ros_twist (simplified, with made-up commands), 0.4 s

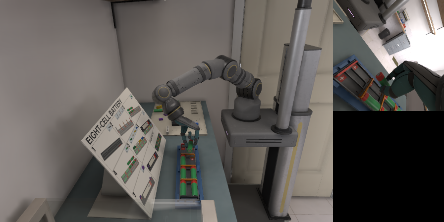R 364 383 943, 3 25 -97, -99 10 0, 6, tips 13 26 104, 13 52 106, 6 38 53. Base. Camera 373 1068 1389, 10 -91 -41, -100 -8 -6

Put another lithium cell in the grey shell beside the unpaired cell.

twist: {linear: {x: -0.010, y: 0.036, z: -0.047}, angular: {x: 0.00, y: 0.00, z: 0.10}}
gripper: {position: 0.000}
thumb: {thumb_x: 0.000, thumb_y: 0.003, thumb_z: -0.001}
index: {index_x: 0.000, index_y: -0.003, index_z: 0.000}
middle: {middle_x: 0.000, middle_y: 0.000, middle_z: 0.000}
cmd_vel: {linear: {x: 0.000, y: 0.000}, angular: {z: 0.000}}
